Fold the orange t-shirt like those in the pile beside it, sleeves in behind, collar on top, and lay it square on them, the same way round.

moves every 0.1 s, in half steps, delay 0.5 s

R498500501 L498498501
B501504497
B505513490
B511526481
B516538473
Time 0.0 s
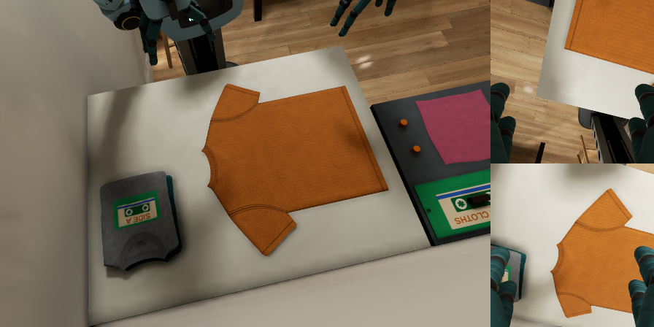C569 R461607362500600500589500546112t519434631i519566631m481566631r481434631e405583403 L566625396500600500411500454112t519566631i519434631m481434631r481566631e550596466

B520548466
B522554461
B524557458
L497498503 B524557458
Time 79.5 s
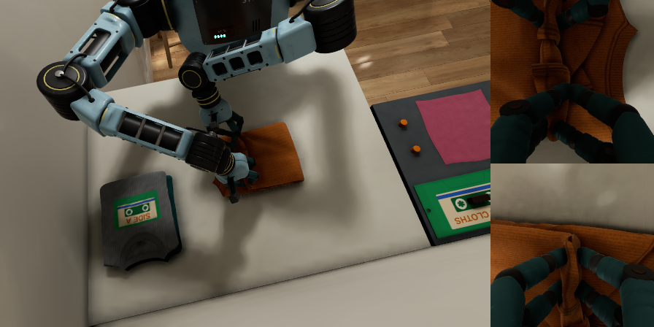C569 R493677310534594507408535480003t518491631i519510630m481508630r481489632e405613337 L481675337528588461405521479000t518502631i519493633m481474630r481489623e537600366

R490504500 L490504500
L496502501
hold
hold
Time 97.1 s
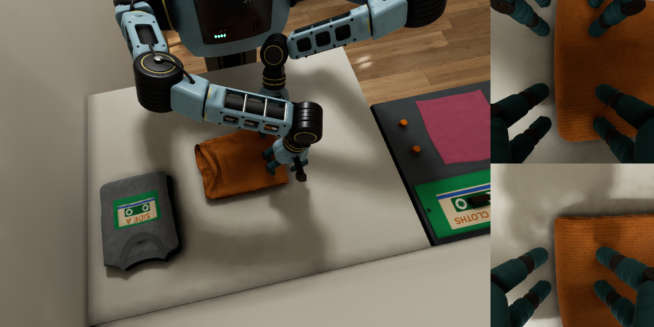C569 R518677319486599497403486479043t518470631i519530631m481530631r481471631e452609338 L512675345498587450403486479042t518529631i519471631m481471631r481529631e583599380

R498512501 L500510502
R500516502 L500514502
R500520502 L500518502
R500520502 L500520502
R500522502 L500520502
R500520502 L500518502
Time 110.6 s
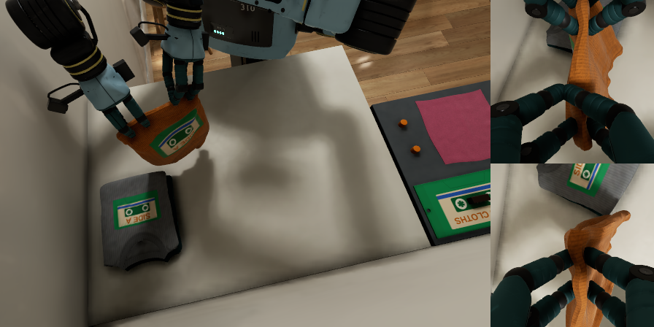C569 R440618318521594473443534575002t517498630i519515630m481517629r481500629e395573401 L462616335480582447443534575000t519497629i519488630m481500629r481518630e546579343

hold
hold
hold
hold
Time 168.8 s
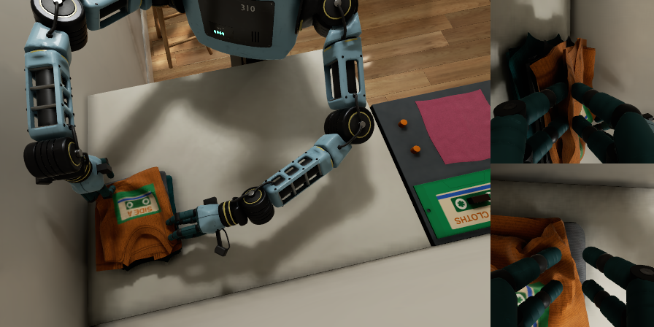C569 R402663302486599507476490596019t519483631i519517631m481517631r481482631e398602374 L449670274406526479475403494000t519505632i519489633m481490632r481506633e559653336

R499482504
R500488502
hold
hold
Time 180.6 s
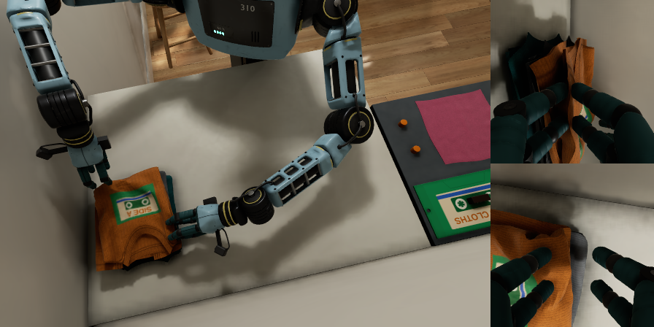C569 R399663307487594469460523589037t519474631i519526631m481526631r481473631e380599395 L449670274406526479475403494000t519505632i519489633m481490632r481506633e559653336

R506500493508500500500
R505506495506500500500
R505510497506500500500
R502516499506500501500
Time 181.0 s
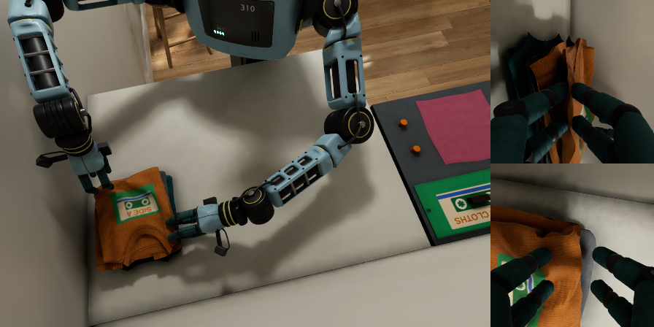C569 R401663304488596475460519590037t519474631i519526631m481526631r481473631e383599390 L449670274406526479475403494000t519505632i519489633m481490632r481506633e559653336

R502522499506500501500
R502524499506500501500
R500522500506500501500
R500518500
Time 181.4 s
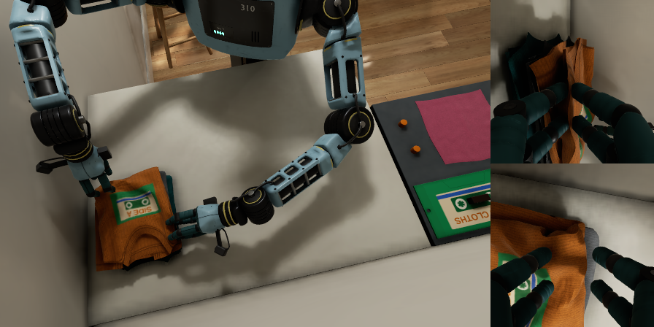C569 R401663303489597479459514590037t519474631i519526631m481526631r481473631e386599387 L449669274406526479475403494000t519505632i519489633m481490632r481506633e559653336

R501514502504500501500
R501510502
R501504502
hold
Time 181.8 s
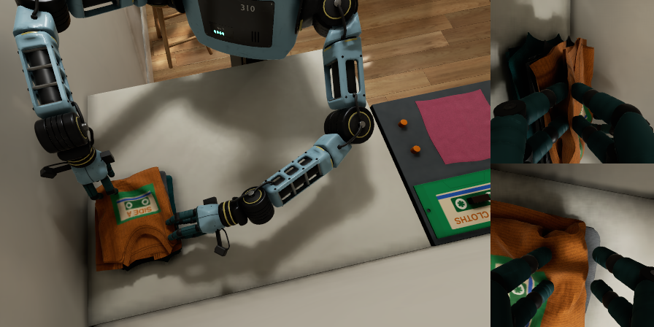C569 R402666302489598483459511591037t519474631i519526631m481526631r481473631e387601385 L449670274406526479475403494000t519505632i519489633m481490632r481506633e559653336

hold
Rt500504500i500495500m500495500r500505500
R502500500
R502502500t500504500i500495500m500495500r500505500
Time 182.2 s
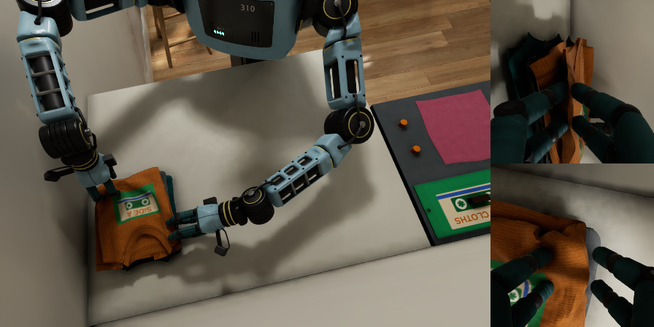C569 R402669302488598485459509591037t519474631i519526631m481526631r481473631e388602383 L449670274406526479475403494000t519505632i519489633m481490632r481506633e559653336

R502504500t500504500i500495500m500495500r500505500
Rt500504500i500495500m500495500r500505500
R502502500t500504500i500495500m500495500r500505500
R502500499t500504500i500495500m500495500r500505500
Rt500504500i500495500m500495500r500505500
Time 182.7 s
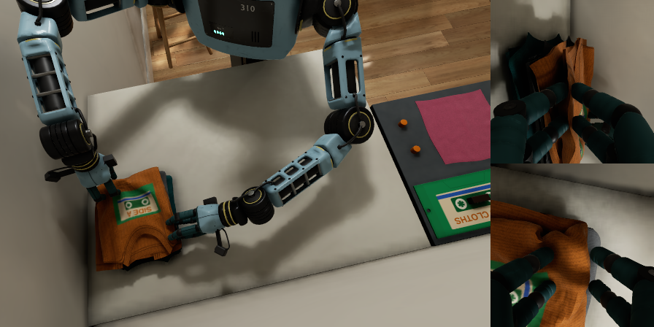C569 R402669302488598485459508591031t519476631i519523631m481523631r481476631e388602383 L449670274406526479475403494000t519505632i519489633m481490632r481506633e559653336

R502500499t500504500i500495500m500495500r500505500
R502500499t500504500i500495500m500495500r500505500
R502500499t500504500i500495500m500495500r500506500
R503498497t500504500i500495500m500495500r500506500
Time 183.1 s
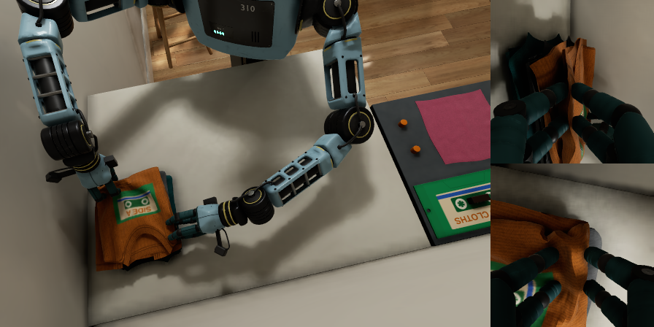C569 R402670302488598485459508591021t519481631i519518631m481518631r481482631e388602383 L449670274406526479475403494000t519505632i519489633m481490632r481506633e559653336

Rt500504500i500495500m500495500r500506500
R503498497t500504500i500495500m500495500r500506500
R503500497t500505500i500494500m500494500r500507499
R503500497t500505500i500494499m500493499r500508499
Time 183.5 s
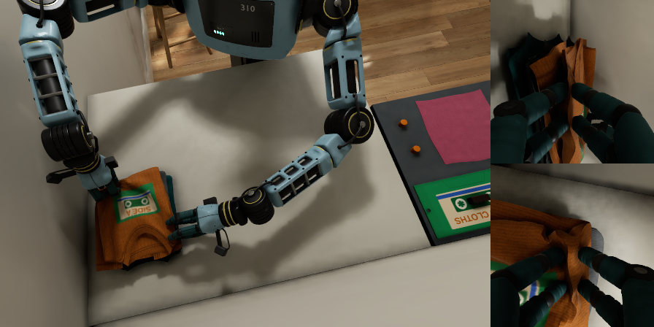C569 R402670301488598485459508591011t519486631i519512631m481512631r481487631e389603382 L449670274406526479475403494000t519505632i519489633m481490632r481506633e559653336

Rt500506500i500492499m500492499r500506499
R502498499t500507497i500488495m500488495r500513494
Rt500519489i500470482m500470482r500531481
Rt500529481i500457466m500458466r500544466
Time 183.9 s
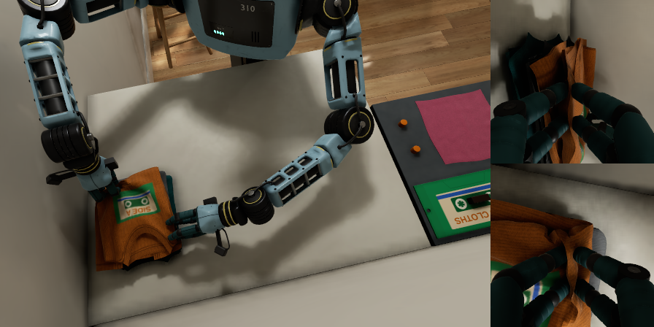C569 R402670300488598485459508591002t519490631i519508632m481508632r481491632e389603382 L449670274406526479475403494000t519505632i519489633m481490632r481506633e559653336

Rt500533478i500454460m500454460r500547459
hold
hold
hold
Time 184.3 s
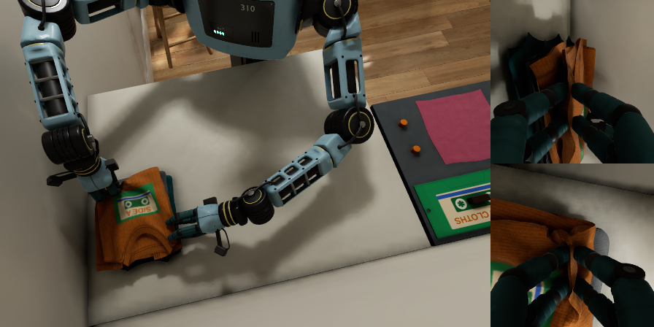C569 R403670300488598486459508591001t519491633i519508633m481507633r481491634e390603381 L449670274406526479475403494000t519505632i519489633m481490632r481506633e559653336

R500494502
R500492502502502500500
R500488502
R501484502503504503500
R501482502503504503500
R500480502503506503500
R500480502503506503500
R498480501503506503500
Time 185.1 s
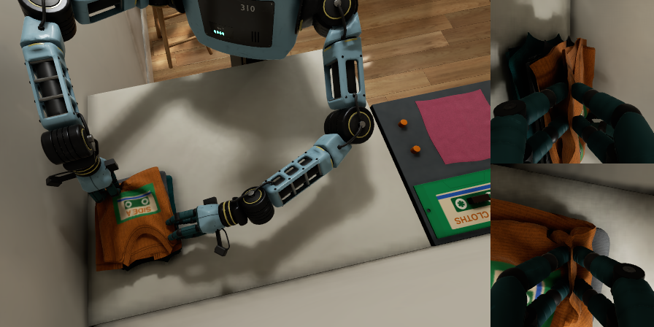C569 R403670299488598486459508591000t519491632i519507633m481507633r481492633e390603381 L449670274406526479475403494000t519505632i519489633m481490632r481506633e559653336

R500480502503506503500
R500478502503506503500
R500478500503506503500
R500478502503504503500
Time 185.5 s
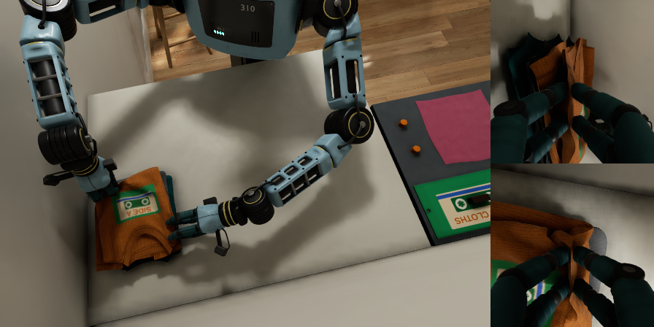C569 R403667299487598488461506592000t519491632i519507633m481507633r481492633e391602380 L449670274406526479475403494000t519505632i519489633m481490632r481506633e559653336

R500480502503504503500
R500482502503504503500
R500484502503504503500e516492492
R500486502501504502500
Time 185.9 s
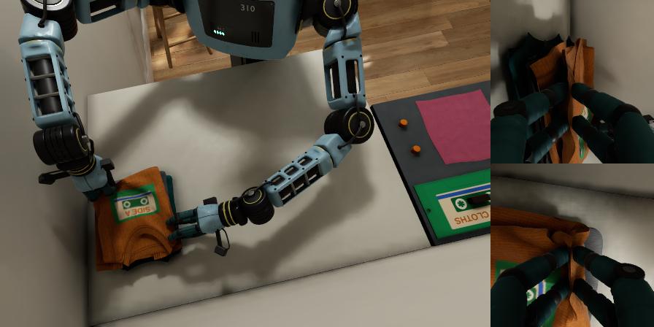C569 R402664299485598490464504593000t519491632i519507633m481507633r481492633e393601379 L449670274406526479475403494000t519505632i519489633m481490632r481506633e559653336

R500490502501504502500
hold
hold
hold
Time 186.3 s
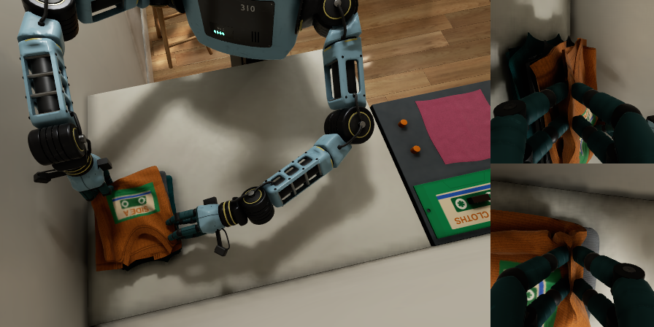C569 R402661299483598493467501594000t519491632i519507633m481507633r481492633e394600378 L449670274406526479475403494000t519505632i519489633m481490632r481506633e559653336

hold
hold
R501498504
R500498506498500500500
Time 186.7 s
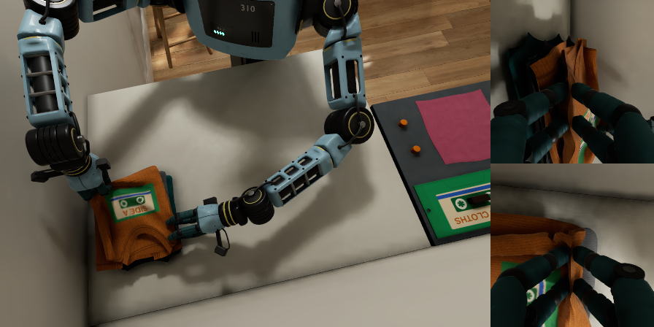C569 R402659299482598494469500595000t519491632i519507633m481507633r481492633e396599378 L449670274406526479475403494000t519505632i519489633m481490632r481506633e559653336

R500500508496502499500 L501498504
R500502510
R499504512496504499500 L500498506
R499504512494504499500
R501506513494504499500 L502500507
R501506515492504498500
R501506515492504498500 L502498507
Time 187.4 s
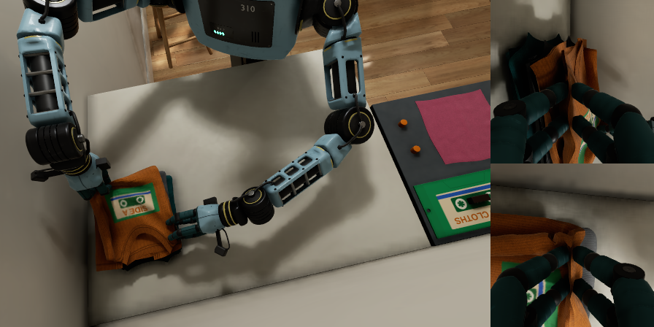C569 R402659300482598493469501595000t519491632i519507633m481507633r481492633e395598378 L449670274406526479475403494000t519505632i519489633m481490632r481506633e559653336

R501506515494504499500 L500498506
R499508512495504497500 L500498506
R501510513495504497500 L500498506
R499510512495504497500 L502498507
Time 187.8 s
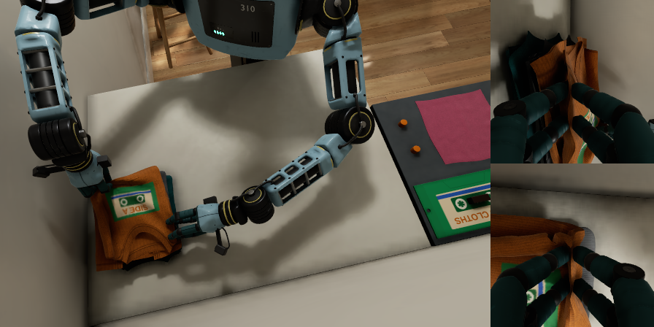C569 R402660301482598491470503595000t519491632i519507633m481507633r481492633e393598380 L449670274406526479475403494000t519505632i519489633m481490632r481506633e559653336

R501510513494504499500 L502498507
R501510513494504499500 L502498507
R501510511494504499500 L502500507
R501512511494504499500
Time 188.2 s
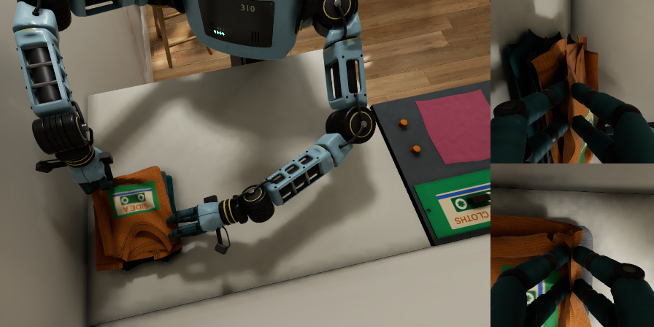C569 R402662303483598488473507596000t519491632i519507633m481507633r481492633e390597383 L449670275406526479475403494000t519505632i519489633m481490632r481506633e560653336

R500512510494504499500 L500500506
R500514510494502499500 L500498506
R500514510494502499500 L500498506
R502512509494502499500
